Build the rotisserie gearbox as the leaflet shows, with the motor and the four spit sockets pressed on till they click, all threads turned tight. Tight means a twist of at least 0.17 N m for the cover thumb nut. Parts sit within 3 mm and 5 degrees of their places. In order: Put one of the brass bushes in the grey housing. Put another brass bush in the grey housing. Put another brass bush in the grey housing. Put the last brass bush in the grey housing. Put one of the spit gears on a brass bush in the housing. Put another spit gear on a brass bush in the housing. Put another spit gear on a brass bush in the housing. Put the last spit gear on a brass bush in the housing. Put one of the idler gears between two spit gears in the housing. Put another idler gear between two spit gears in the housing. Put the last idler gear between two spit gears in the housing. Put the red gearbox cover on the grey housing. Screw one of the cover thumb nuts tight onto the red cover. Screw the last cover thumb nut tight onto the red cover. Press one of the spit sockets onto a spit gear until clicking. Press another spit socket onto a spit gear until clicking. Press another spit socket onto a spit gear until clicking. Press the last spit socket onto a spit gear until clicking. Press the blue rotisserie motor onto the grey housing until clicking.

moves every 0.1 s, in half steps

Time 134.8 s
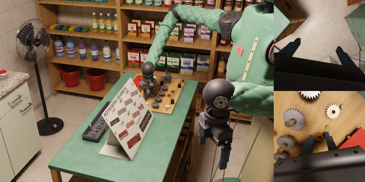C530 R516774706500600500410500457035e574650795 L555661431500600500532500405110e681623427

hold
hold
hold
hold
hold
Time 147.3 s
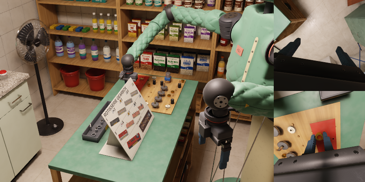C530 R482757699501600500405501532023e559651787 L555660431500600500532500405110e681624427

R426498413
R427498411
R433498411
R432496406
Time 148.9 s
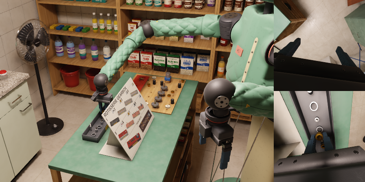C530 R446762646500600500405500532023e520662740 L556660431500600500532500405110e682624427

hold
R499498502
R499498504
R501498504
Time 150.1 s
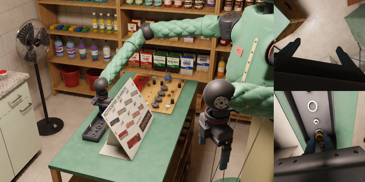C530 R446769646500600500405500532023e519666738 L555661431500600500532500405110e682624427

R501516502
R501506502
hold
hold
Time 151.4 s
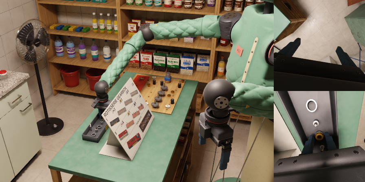C530 R446773646500600500405500532034e519666737 L555661431500600500532500405110e682624427

R517430526500500500503
R535426550
R550444576
R563464590
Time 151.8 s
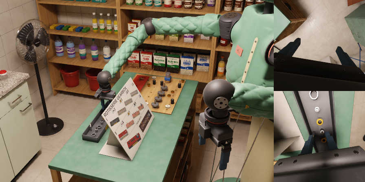C530 R452760654500600500405499532037e525659749 L555661431500600500532500405110e682624427

R567484596
R569492598e557484576
R569498598e556484569
R567498596e561486569
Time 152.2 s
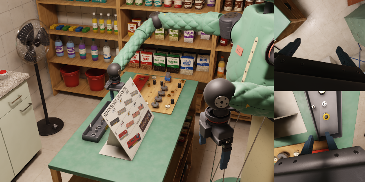C530 R465758674499600500405499532037e538655767 L556660431500600500532500405110e682624427

R569500596e564488565
R568500594
R567498596
R567498596
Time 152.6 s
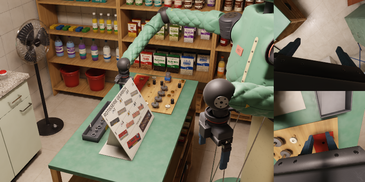C530 R479758693500600500405500532037e554652783 L555661431500600500532500405110e682624427

R567498596
R569500598
R569498596
R567498596
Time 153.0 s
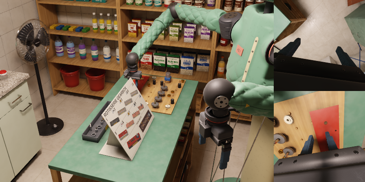C530 R493758713500600500405500532037e573648795 L555660431500600500532500405110e681623427

R569498596
R568498594
R570500594
R568506592e580478526
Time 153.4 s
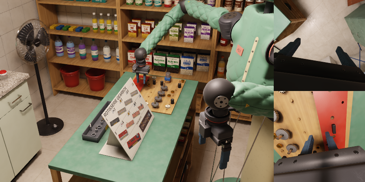C530 R507758733500600500405500532037e592642804 L555660431500600500532500405110e681623427

R563516588e569484521
R557524582e556488517
R541530556e525494508
R524532532e501500502
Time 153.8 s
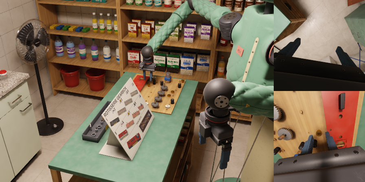C530 R518763749500600500405500532037e605638808 L555660431500600500532500405110e681624427

R509522511
hold
hold
hold
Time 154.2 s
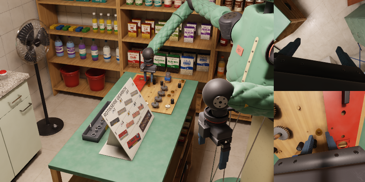C530 R519766750500600500405500532037e605638808 L555661431501600500532500405110e680623427

hold
hold
R502496499
R503496497
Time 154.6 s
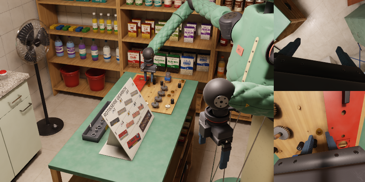C530 R519766750500600500405500532037e605638808 L555660431500600500532500405110e681623427

hold
hold
hold
R502516501
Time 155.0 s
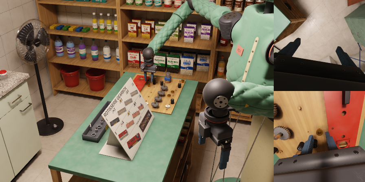C530 R519766750500600500405500532037e605638808 L555661431500600500532500405110e681623427

R502534501
R502538501
R502528501
R502514501
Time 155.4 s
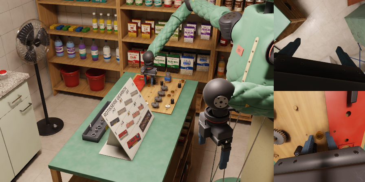C530 R519773750500600500405500532037e601640807 L555661431500600500532500405110e681623427

hold
hold
R502496499500500500463
hold
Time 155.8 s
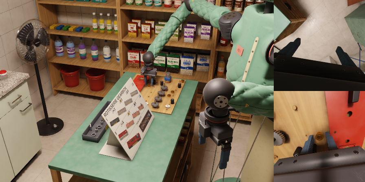C530 R519774750500600500405500532037e601640806 L555660431500600500532500405110e681624427

hold
hold
hold
hold
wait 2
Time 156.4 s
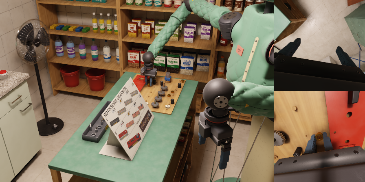C530 R519774750500600500405500532023e600640806 L555661431500600500532500405110e681623427

R502474501
R499450496
R484430476
R468428455
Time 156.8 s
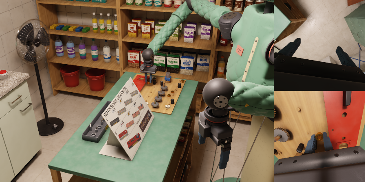C530 R518766748500600500405500532023e603638807 L555660431500600500532500405110e681623427

R449440434
R438460421
R430480412
R432490413
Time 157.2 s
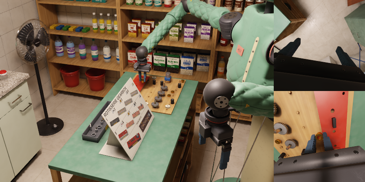C530 R506757733500600500405500532023e592642804 L555661431500600500532500405110e680623427

R433494411
R435494411499500502500
R435494411e399524448
R436496414e398520442
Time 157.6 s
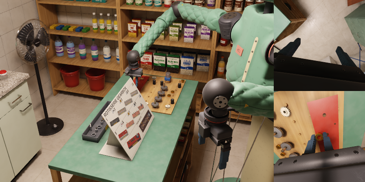C530 R492757715500600500405500532023e573648795 L555661431500600500532500405110e681624427

R433496411
R437498412
R439498411
R438496408
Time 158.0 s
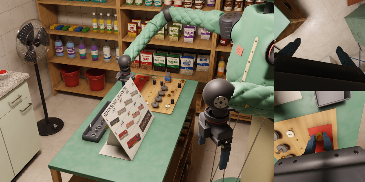C530 R478757696500600500405500532023e555652784 L555661431500600500532500405110e681624427

R440496407e409520420
R442496407e412516417
R443496405
R447498407
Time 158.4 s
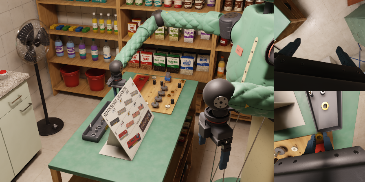C530 R465757677500600500405500532023e540655769 L555661431500600500532500405110e681624427

R446496402
R449496405
R452496404
R453498400e433514396
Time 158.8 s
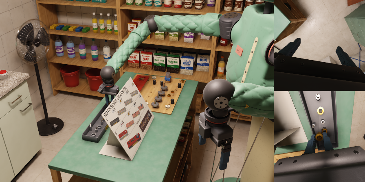C530 R454756656500600500405500532023e526658752 L555661431500600500532500405110e682624427

R454500403
R454500405
R456506409
R459514414
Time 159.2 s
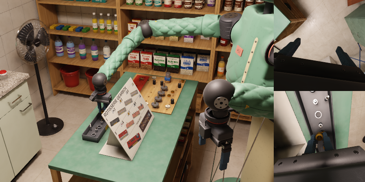C530 R444758636500600500405500532023e516661733 L555661431500600500532500405110e682624427

R470520439
R484522464
R493514488
hold
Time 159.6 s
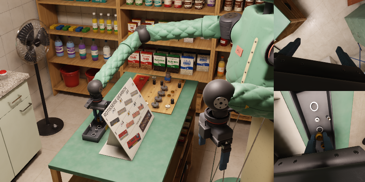C530 R440762626500600500405500532023e512664723 L555661431500600500532500405110e682624427

hold
R503498505
hold
hold
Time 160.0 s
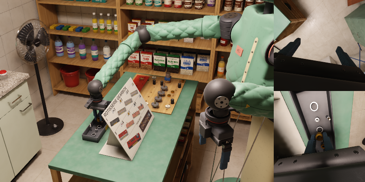C530 R440762627500600500405500532023e512664723 L556661431500600500532500405110e682624427

hold
R501500504
hold
hold
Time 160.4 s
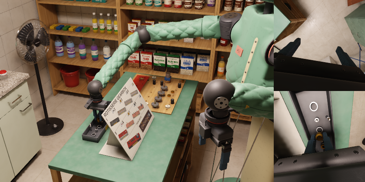C530 R439763627500600500405500532023e512664723 L555661431500600500532500405110e682624427

hold
hold
R501514502
R499532502
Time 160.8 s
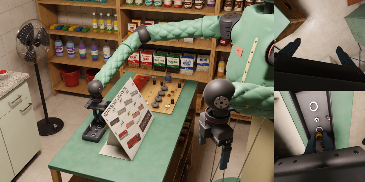C530 R439763627500600500405500532023e512665723 L555661431500600500532500405110e682624427

R501538502
R501532502
R501524502
R501518502
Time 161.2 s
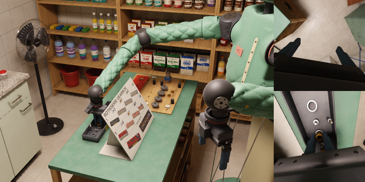C530 R439771627500600500405500532023e512669721 L555661431500600500532500405110e682624427

hold
hold
hold
R501498502
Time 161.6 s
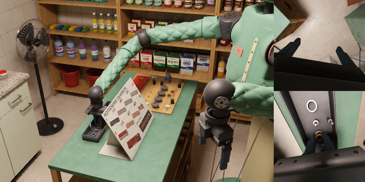C530 R439772627500600500405500532023e512669721 L555661431500600500532500405110e682624427

R501500502
R501506502
R501512502500500500512
hold
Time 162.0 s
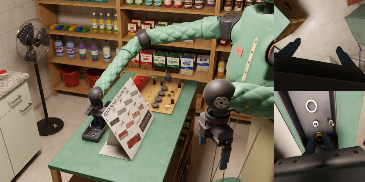C530 R439774627500600500405500532023e512670720 L555661431500600500532500405110e682624427

R503502503
hold
R501494502
R501474502
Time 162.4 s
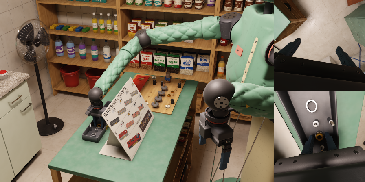C530 R439774627500600500405500532035e512670720 L555661431500600500532500405110e682624427

R504450507e493478496
R514430529500498500500
R527426554500494500500
R540444583500492500500
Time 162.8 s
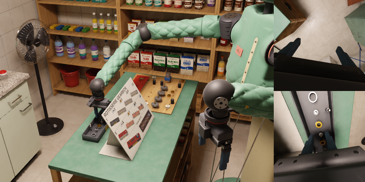C530 R443761634500600501404499529035e514663728 L555661431500600500532500405110e682624427

R549466600498490499500
R553486608498488499500
R551494607500488500500
R556498607501488498500
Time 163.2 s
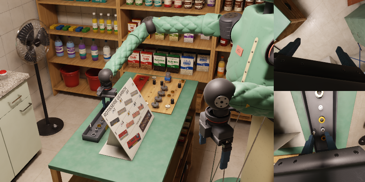C530 R453758656499600500402499521035e524659749 L556660431500600500532500405110e682624427

R561498602501488498500
R564498599501488498500e552486570
R568500600501488498500e558484572
R572498593500488500500e561486569
